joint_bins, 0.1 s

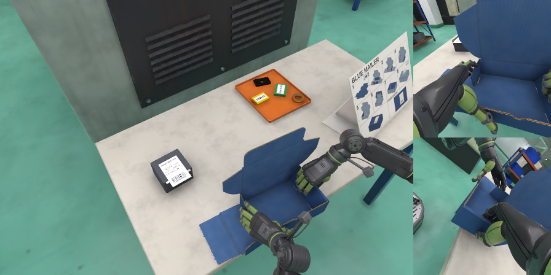R joints 58 37 -47 87 93 -78 -45, 505 -119 46, 1 10 -99, 11 99 10, 17, tips 15 34 123, 21 66 125, 4 67 125, -13 67 121, -28 64 109. L joints 31 23 -36 124 10 -87 82, 502 74 56, 31 -50 -81, -90 -42 -9, 96, tips 15 30 111, 26 -130 107, 4 -127 110, -12 -122 112, -28 -117 92. Torso joints 314. Base. Camera 223 414 989, 56 -29 -77, -52 -85 -6

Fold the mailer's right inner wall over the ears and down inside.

126 128 130 127 130 129 126 4 128 129 127 128 128 128 128 127 127 128 128 128 128 128 128 128 128 128 128 128 128 128 254 128 128 128 128 128 128 128 128 128 128 128 128 128 128 128 128 128 128 128
